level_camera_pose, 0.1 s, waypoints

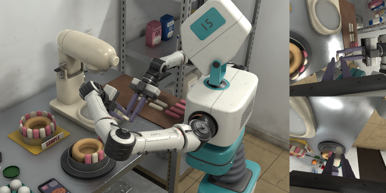R -32 1069 1509, -46 68 -57, 78 0 -63, 24. L -63 1028 1473, 43 74 52, 47 -67 58, 20. Camera 1204, 2 54 84, 100 -3 0
R492767627454568443578500437024 L484757618543574552547433558020

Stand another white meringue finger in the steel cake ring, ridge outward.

R490764625453567443577500437024 L484757618542574552547433557020
